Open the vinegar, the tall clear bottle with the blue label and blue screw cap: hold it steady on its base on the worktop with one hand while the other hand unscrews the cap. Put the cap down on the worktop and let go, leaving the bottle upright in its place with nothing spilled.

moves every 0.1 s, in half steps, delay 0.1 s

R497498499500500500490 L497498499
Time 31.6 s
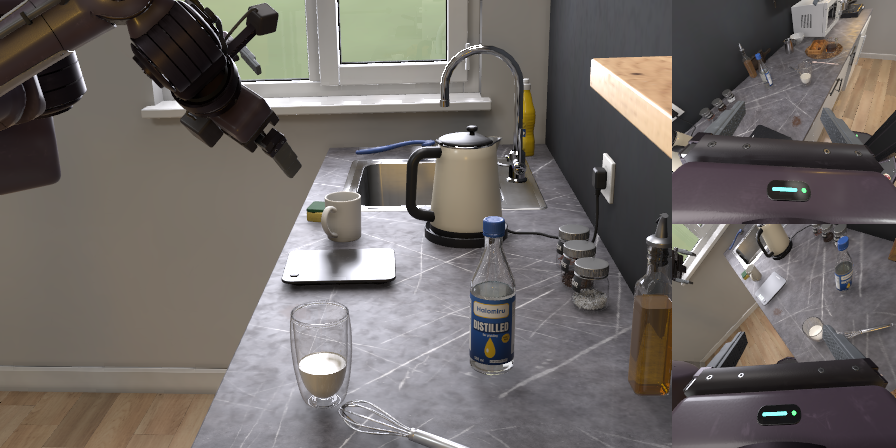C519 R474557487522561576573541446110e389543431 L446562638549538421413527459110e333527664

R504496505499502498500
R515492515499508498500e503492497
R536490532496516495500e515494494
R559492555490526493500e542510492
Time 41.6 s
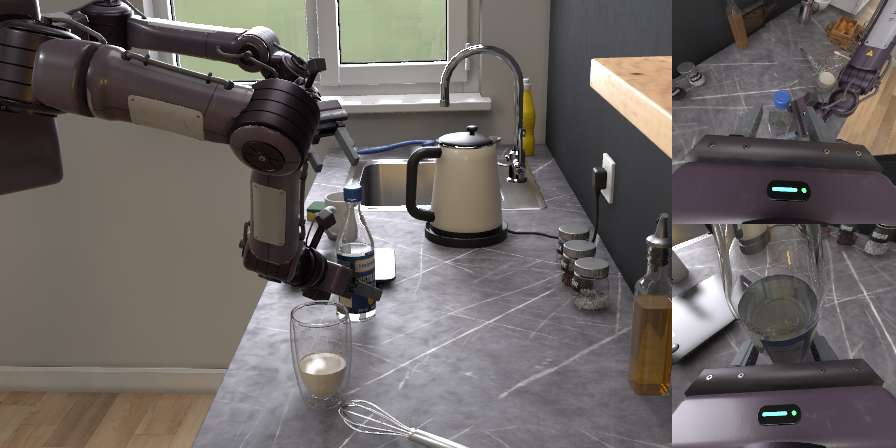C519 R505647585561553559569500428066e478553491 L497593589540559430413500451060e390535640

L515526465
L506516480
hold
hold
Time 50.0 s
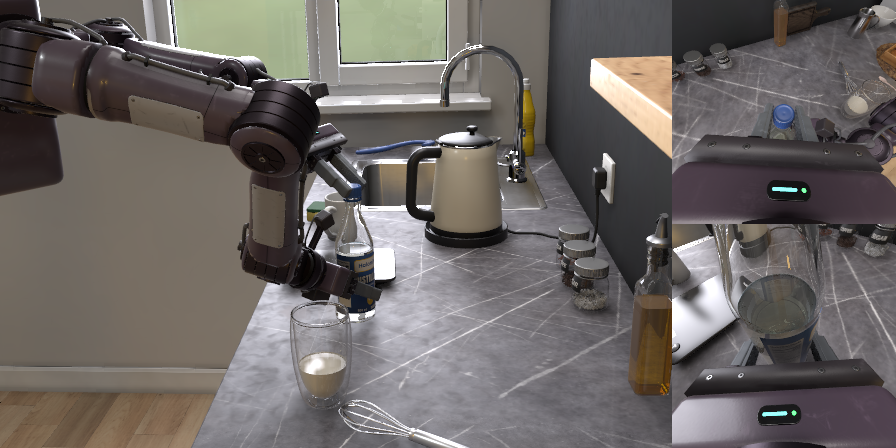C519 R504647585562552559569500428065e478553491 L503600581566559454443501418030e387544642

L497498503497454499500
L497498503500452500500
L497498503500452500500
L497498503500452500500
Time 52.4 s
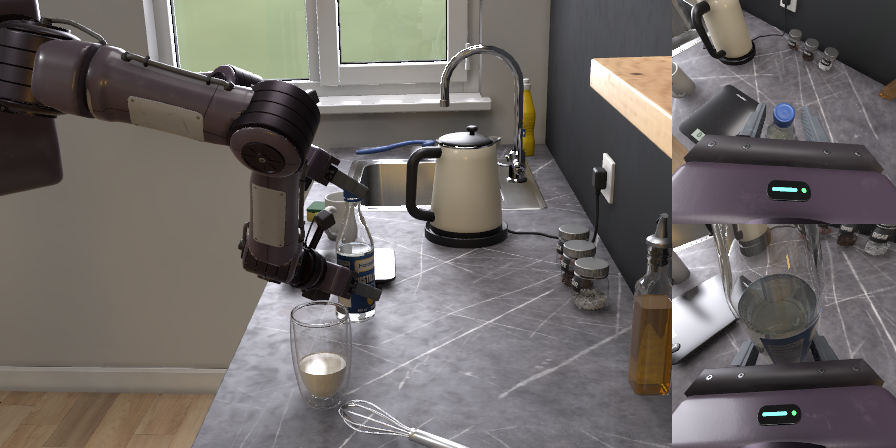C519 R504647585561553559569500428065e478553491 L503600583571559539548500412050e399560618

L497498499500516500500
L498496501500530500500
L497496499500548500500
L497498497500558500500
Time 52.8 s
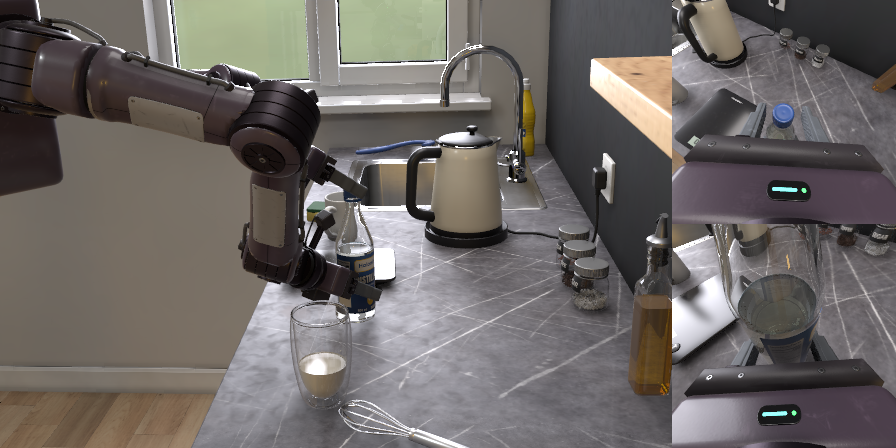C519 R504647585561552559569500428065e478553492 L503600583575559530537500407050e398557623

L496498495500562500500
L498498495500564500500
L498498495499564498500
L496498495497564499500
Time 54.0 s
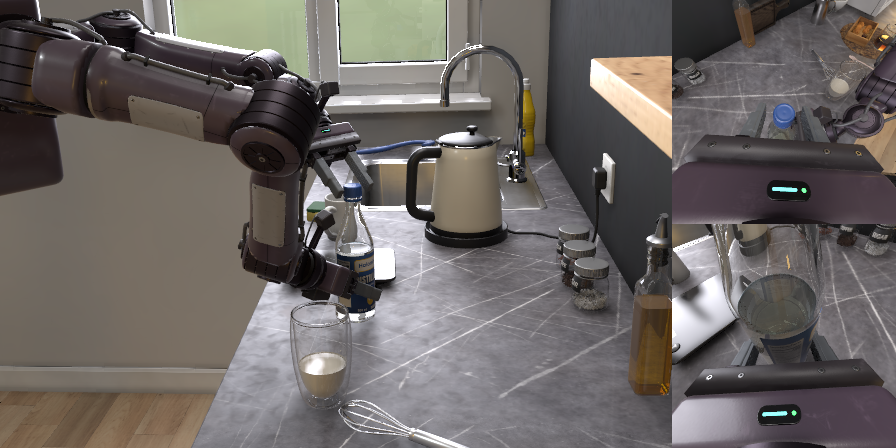C519 R504647585561553559569500428065e478553491 L502600581543559432415500447050e395539633

hold
hold
hold
hold
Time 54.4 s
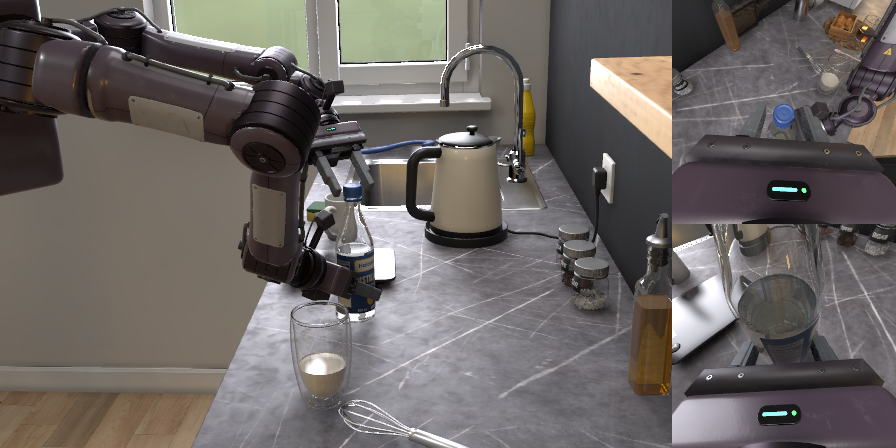C519 R504647585561553559569500428065e478553491 L502600580536559428411500455050e398538629

L496498500500500500460
L496498500500500500460
L496498500499500498460
hold
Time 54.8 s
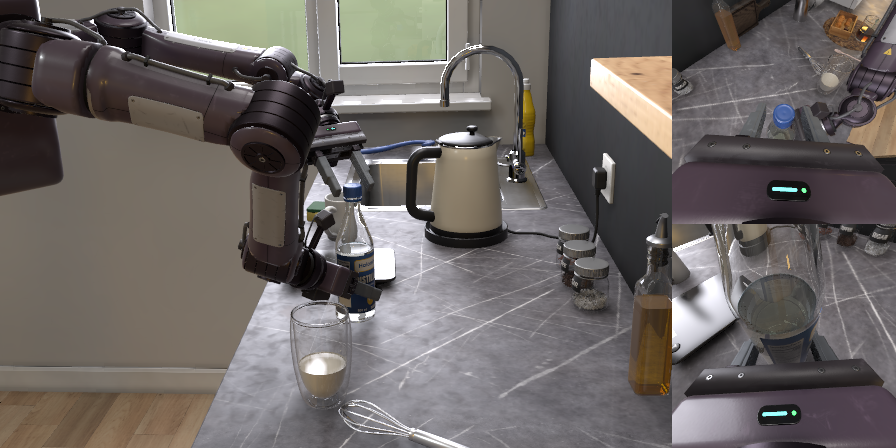C519 R504647585561553559569500428065e478553491 L502600580536559428411500455050e398538629

L494498501500500500460
L496498500500500500469
L496498500500498500500
L494498501500492500500
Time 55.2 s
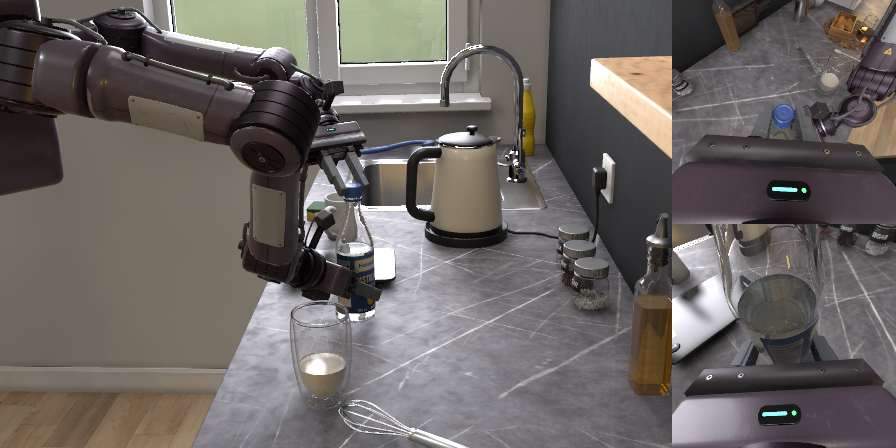C519 R504647585561553559569500428065e478553491 L502600580536559428411500455030e398539629

L496498500500484500500
L496498502500470500500
L496498502498458501500
L497498503498454501500
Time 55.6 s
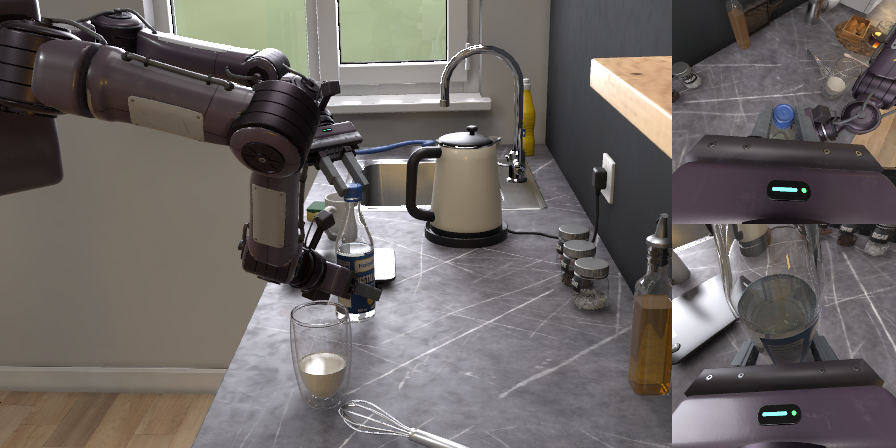C519 R504647585561552559569500428065e478553491 L502600580546559434417501444030e394540635

L499498503500454500500
L498498501500452500500
L496498502498452501500
L497498503498454501500
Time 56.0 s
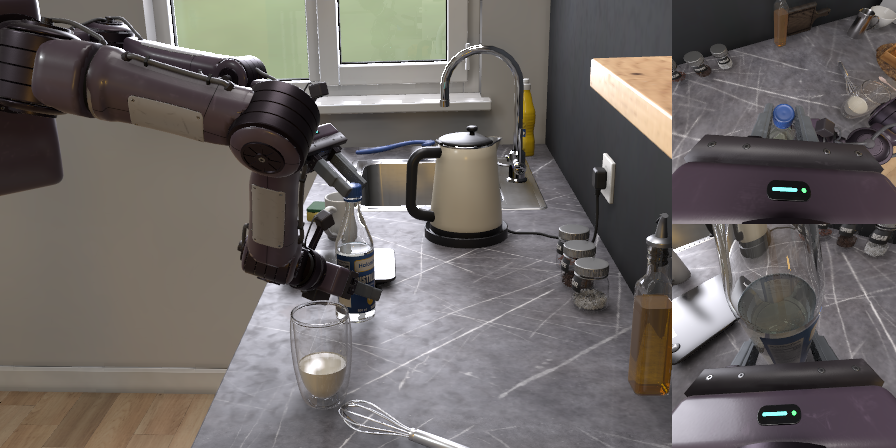C519 R504647585562552559569500428065e478553491 L503600581567559454443501418030e387544642

L497496503500454500500
L497498503500452500500
L497498503499452498500
L497498503500454500500
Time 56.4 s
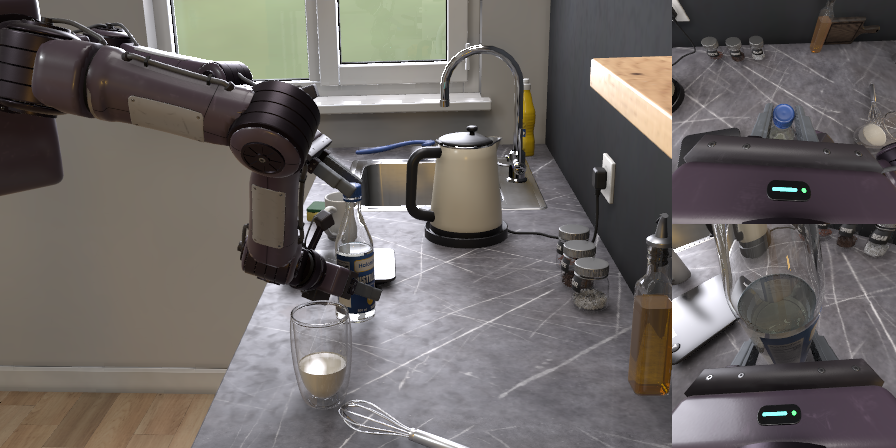C519 R504647585562552559569500428065e478553492 L503600582578559481476500403030e388547641

L497498503500454500500
L495498504499452498500
L495498504499452498500
L497498503499452498500
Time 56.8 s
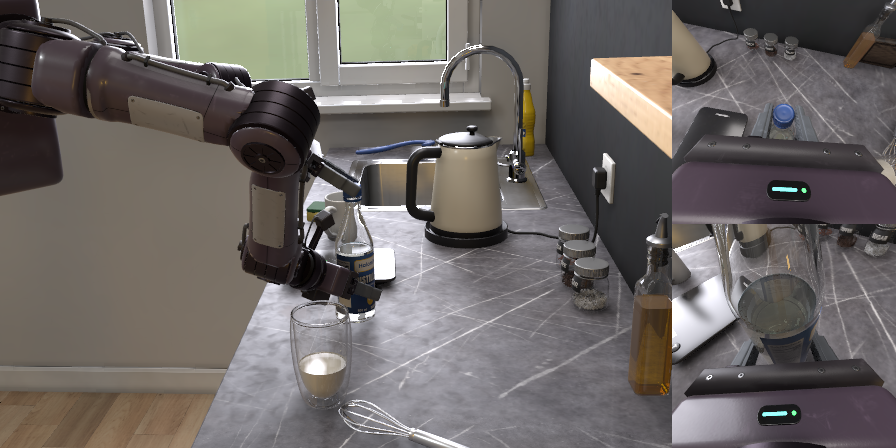C519 R504647585561552559569500428065e478553492 L503600582580559510513501401030e393551633

L497498503499454498500
L495498502499466498500
L495498502500478500500
L495496502
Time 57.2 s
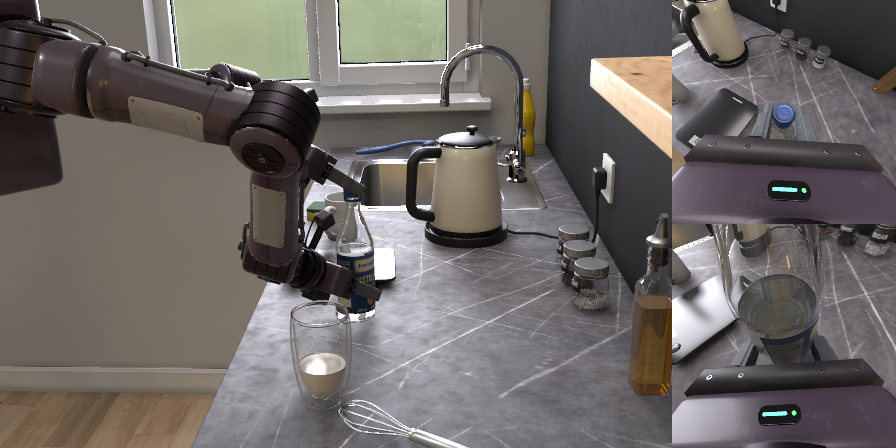C519 R504647585561552559569500428065e478553492 L503600583573559535544500410030e399558620

L496492500500498500500
L496490500
L496490500
hold
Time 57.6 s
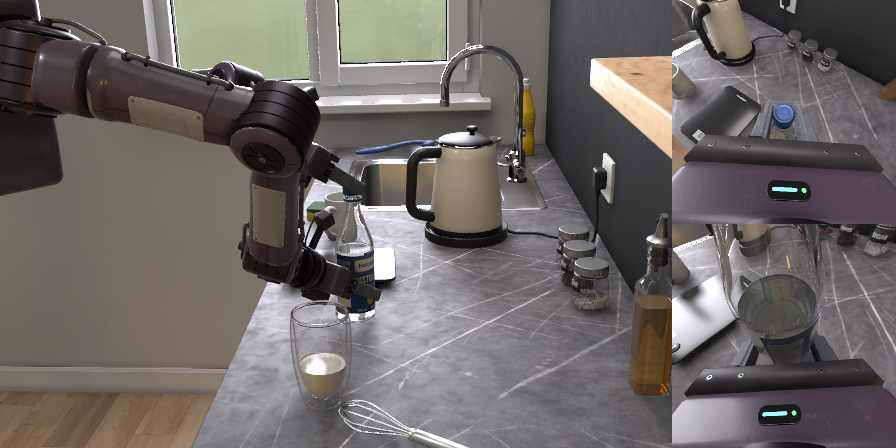C519 R504647585561552559569500428065e478553492 L503599583571559539548500412030e399559618

hold
hold
L496492500
L496486500
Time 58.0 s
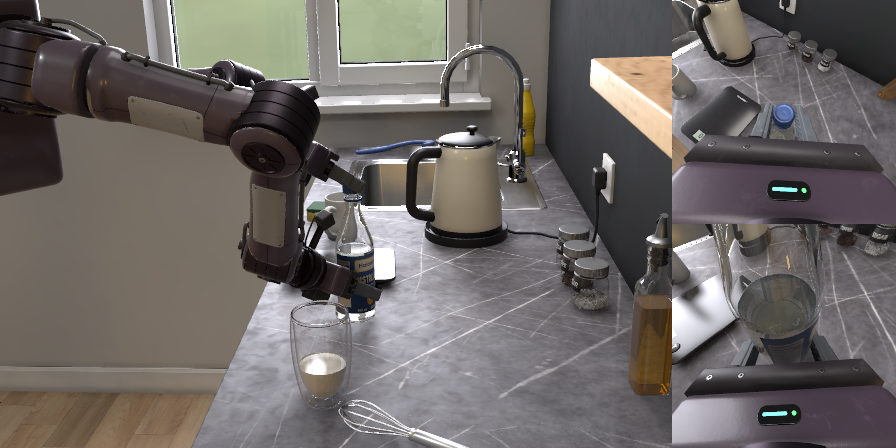C519 R504647585561552559569500428065e478553492 L503598583571559539548500412030e399559618

L496480500
L496476500
L487468506
L473464512500502500500
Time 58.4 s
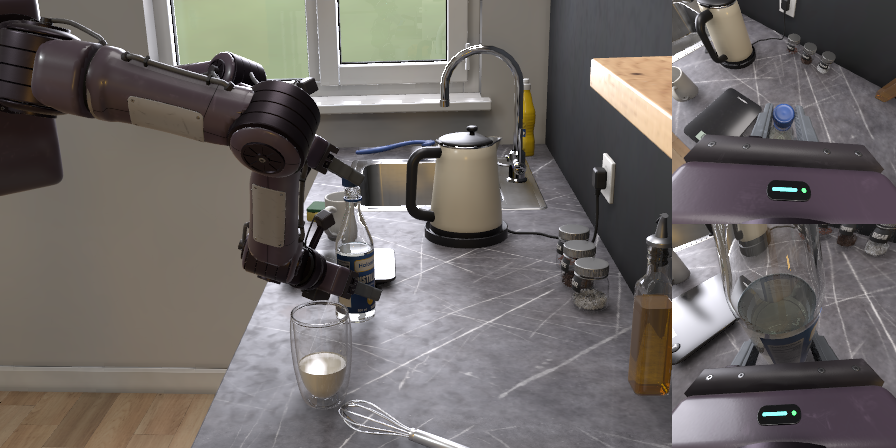C519 R504647585561553559569500428065e478553492 L503595583571559539548500412030e400559617

L440474529500504500500
L415488544500506500500
L406516548500508500500
L410546544500508500500
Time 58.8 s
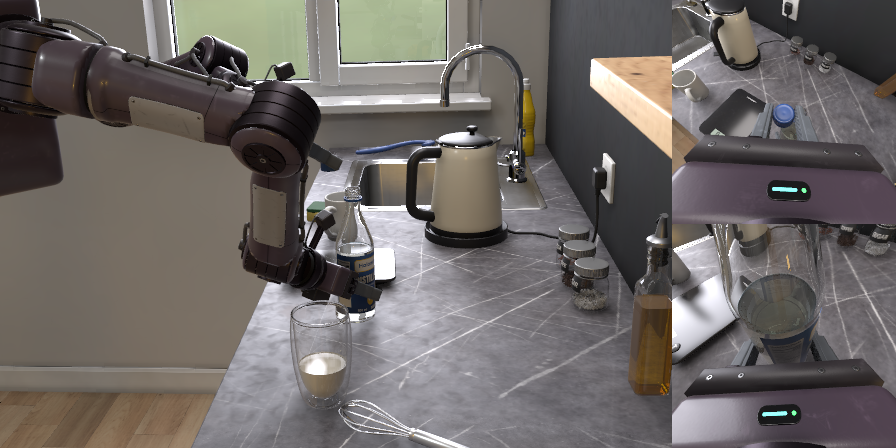C519 R504647585561552559569500428065e478553492 L491589589573559536544500410030e393566625

L428572534500506500500
L445592524501506502500
L460604518501508502500
L469608514498510501500
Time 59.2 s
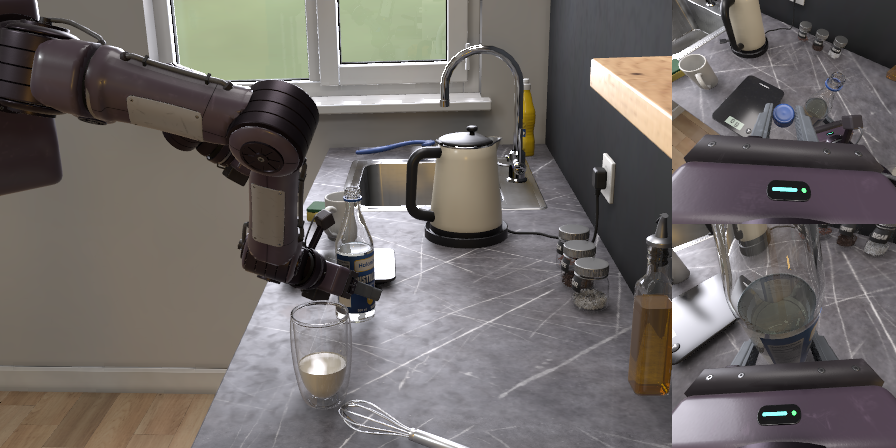C519 R504647585561553559569500428065e478553491 L476604596574559532540500408030e380565641

L478608510498510501500
L485610506500508500500
L490612502500508500500
L494608501500508500500
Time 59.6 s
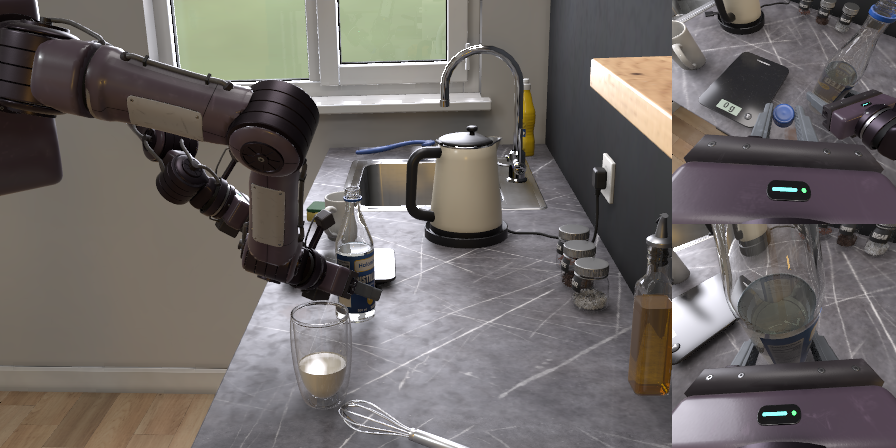C519 R504647585561553559569500428065e478553491 L471629599576559528534500406030e381553645

L496590500
L495570498
L495546498
L495528498499502498500
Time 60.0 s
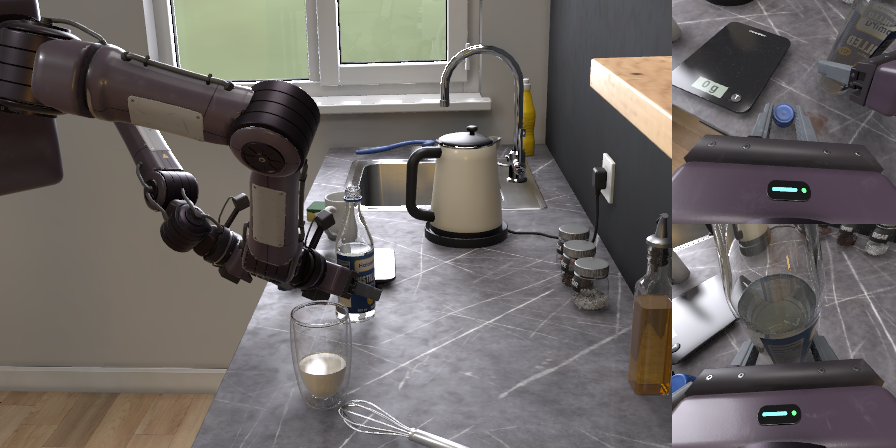C519 R504647585561553559569500428065e478553491 L471649599577559525531501405030e387556638

hold
L498502501
hold
hold
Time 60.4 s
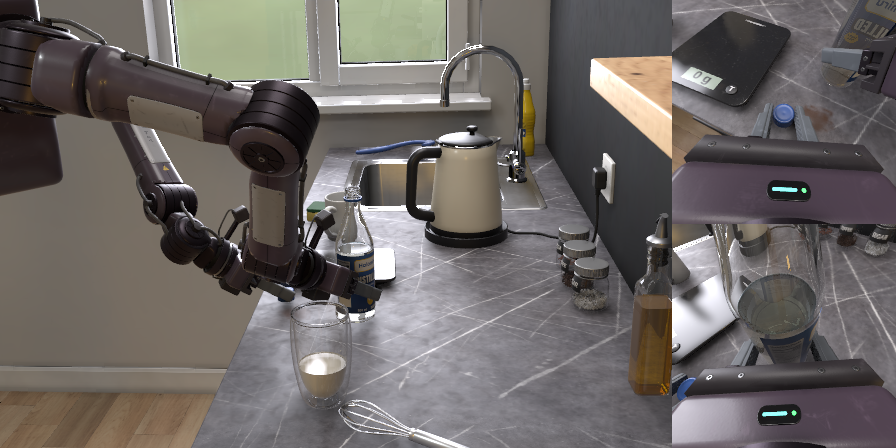C519 R504647585561553559569500428065e478553491 L471653599577558524530500405030e388558637

hold
hold
L497498499
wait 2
L498500501
L498504501
L497508499
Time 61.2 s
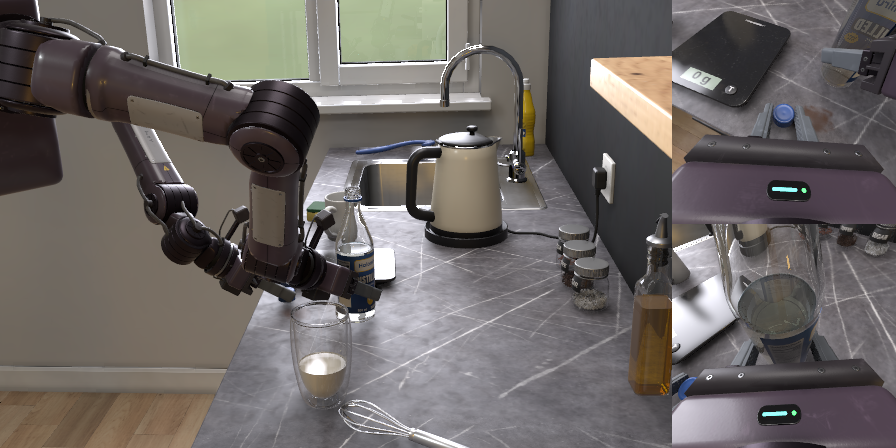C519 R504647585561553559569500428065e478553491 L471653599577559524530500405030e388558636

L497510499
L496510502
L496510502
R496494500500500500500 L496498502
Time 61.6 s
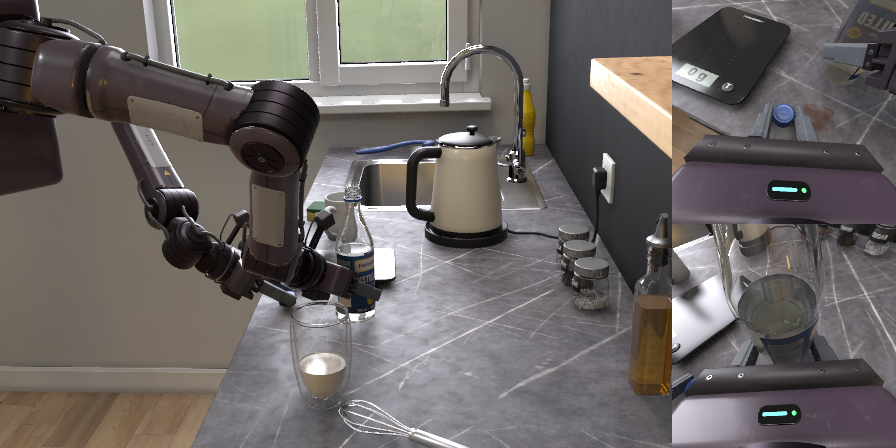C519 R504647585561553559569500428065e478553491 L471655599578558524530500405030e389559635

hold
hold
hold
L496498500
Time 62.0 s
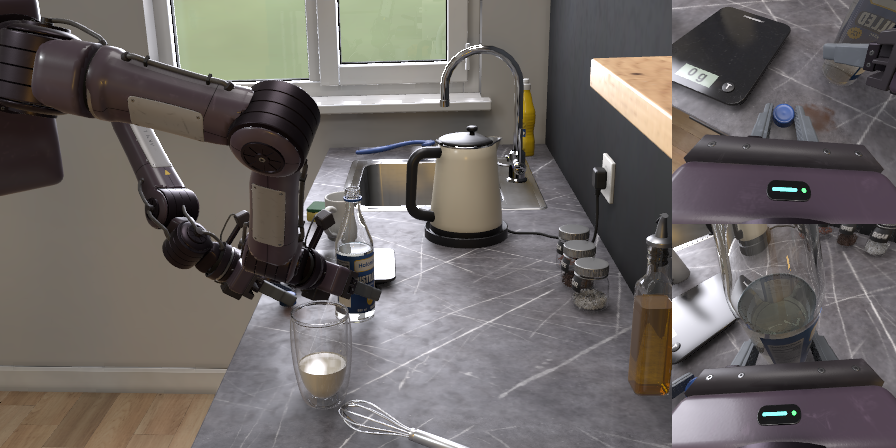C519 R504647585561553559569500428065e478553491 L471655599577559524530500404030e388559635

hold
L496498500500500500520
hold
hold
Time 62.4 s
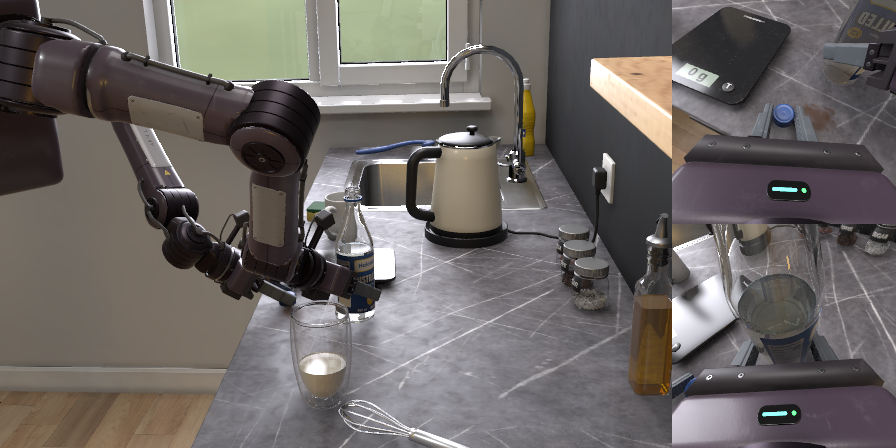C519 R504647585561553559569500428065e478553491 L471655599577559524530500405030e388559636

hold
hold
hold
L496496500
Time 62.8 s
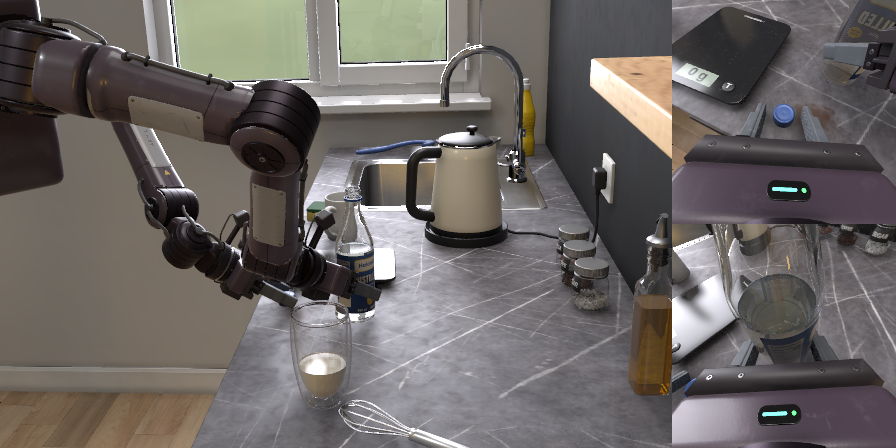C519 R504647585561553559569500428065e478553491 L471655599577559524530500405050e388559636

R497488499 L491488500
R497484497e498504490 L483474497
R503482492502504499500e495508485 L470456491
R512484482500510500500e495510483 L457438486
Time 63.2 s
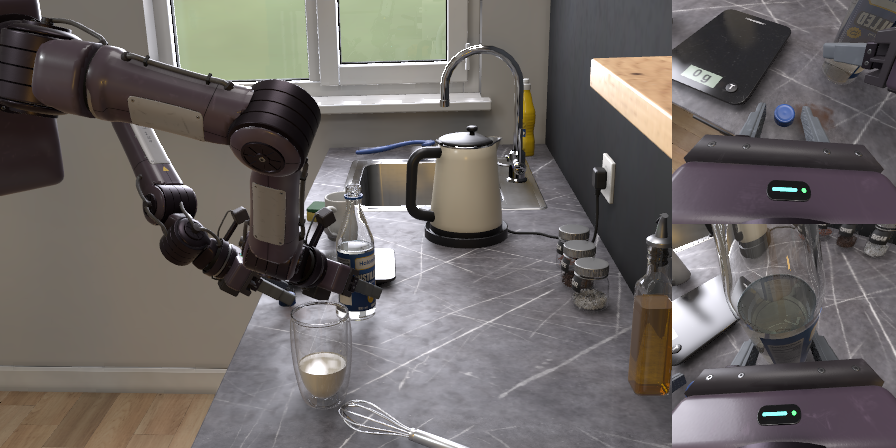C519 R504645585561553559569500428065e478553490 L470653598577559524530500404050e388557637

R526486471499518498500e491512475 L444428483
R539490459500524500500e490512474 L437426482
R551492447502530499500 L439432481
R559492441501534497500 L446444482
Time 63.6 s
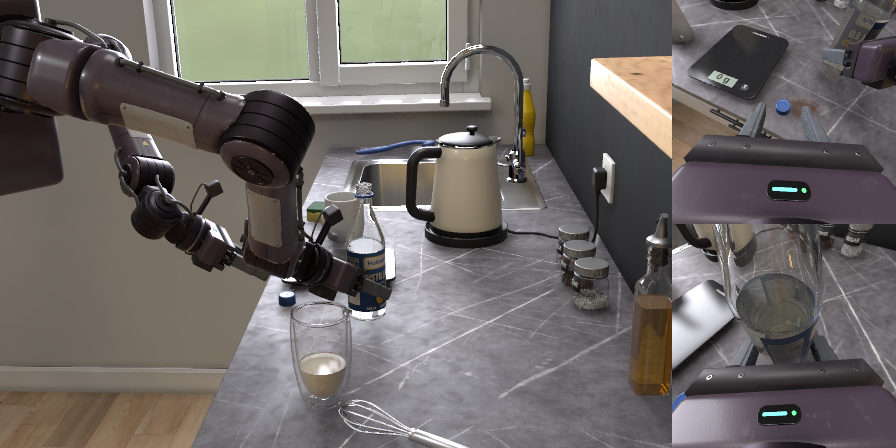C519 R510644579568553551560500420065e476555484 L459638595577559524530500404050e382551645

R558496439499536498500 L460462489
R558494439500536500500 L476478495
R556494438500536500500 L488490499
R556492438499536498500
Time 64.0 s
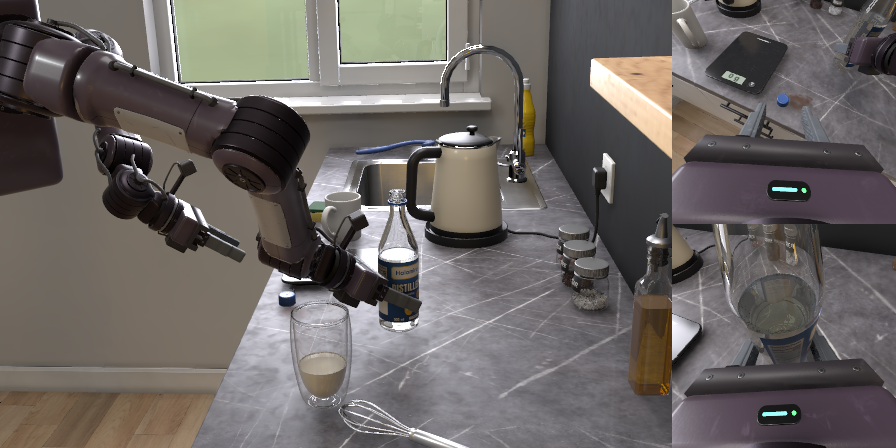C519 R524644565579553531536500407065e475556481 L450629592577559524530500404050e377549649

R554494439499536498500 L496500500
R554492439500536500500
R552492440500536500500
R554492439499536498500
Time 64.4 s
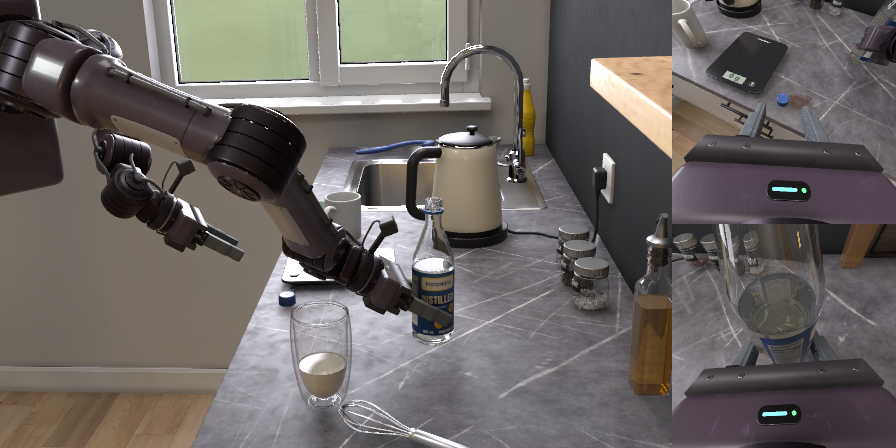C519 R538644552584553508509500400065e473558479 L450629592577559524530500405050e377549649

R553494442499536498500
R549494443499534498500
R540494452500528500500
R529496461500522500500
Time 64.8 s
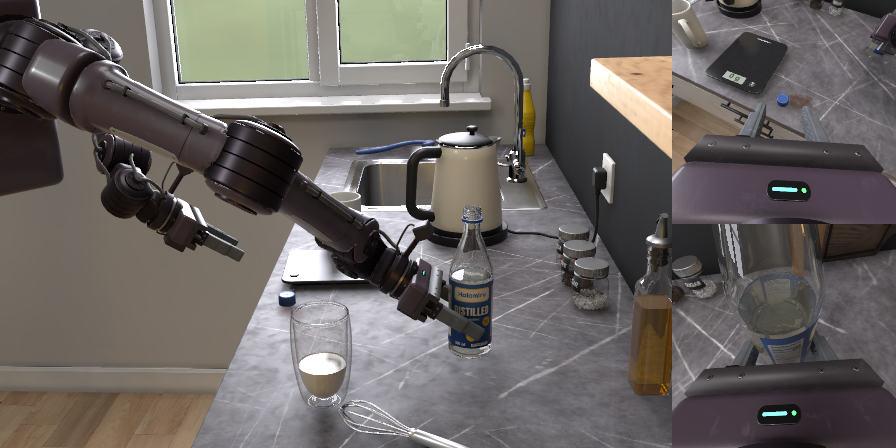C519 R551644538584553484482500402065e472562480 L450629592577559524530500405050e377549649

R517498475499516498500
R505504487499508498500
R500506496
R497508499
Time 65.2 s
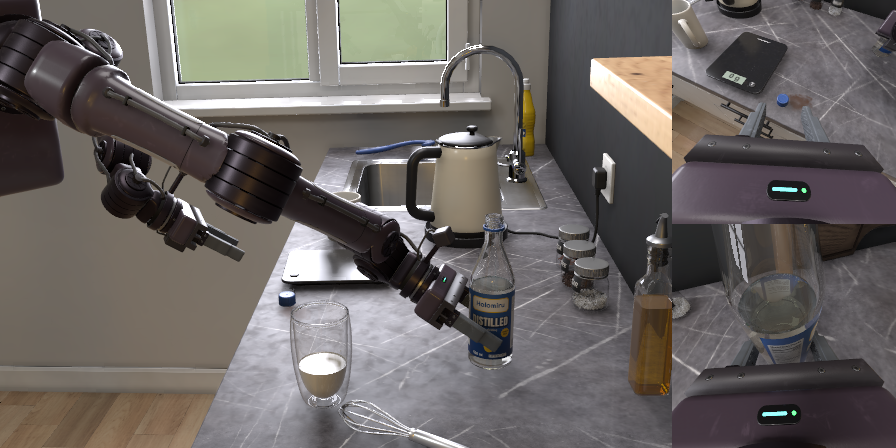C519 R556645532581553474469500405065e472565482 L450629592577559524530500405050e377549649

hold
hold
R496496502500502500535
R496500502
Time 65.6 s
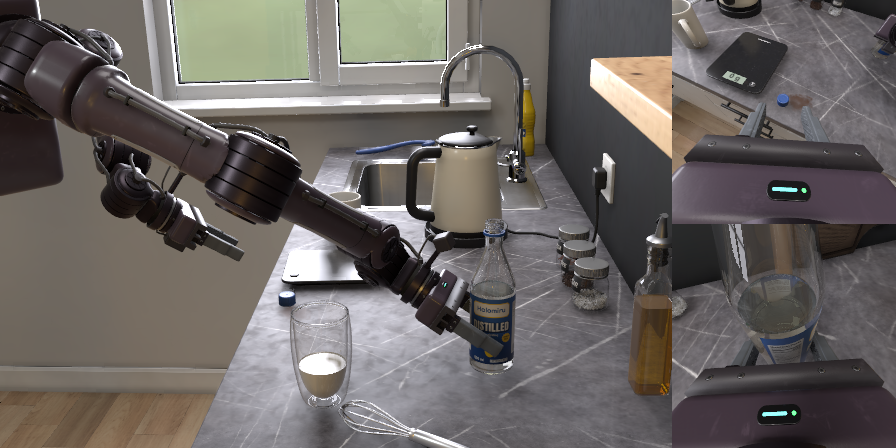C519 R556647532581552474469500405065e472566483 L450629592577559524530500405050e377549649

hold
hold
R496500500501498502500
hold
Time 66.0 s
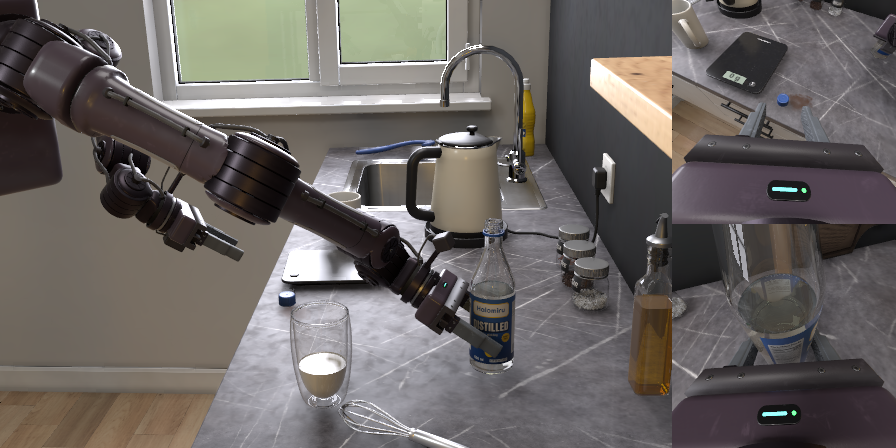C519 R556647532581552473468500405077e472566484 L450629592577559524530500405050e377549649

hold
hold
R497496499
R492492501
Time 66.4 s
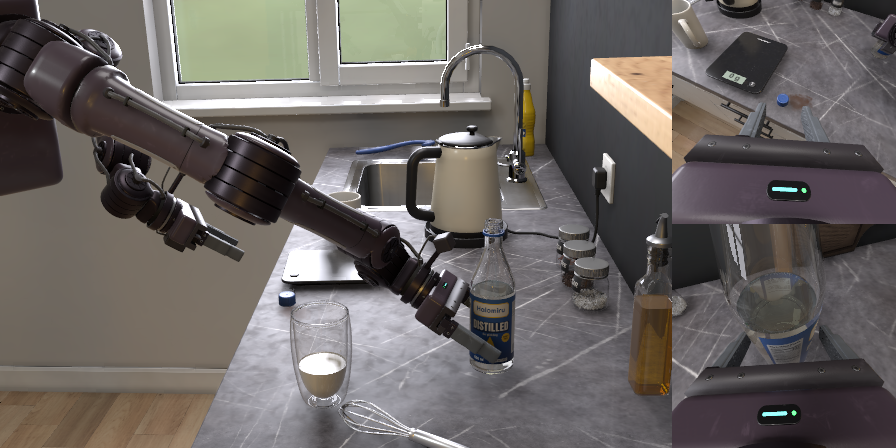C519 R556647532581553474469500405100e471566484 L450629592577559524530500405050e377549649

R485488505
R467478510
R449462514
R436448519
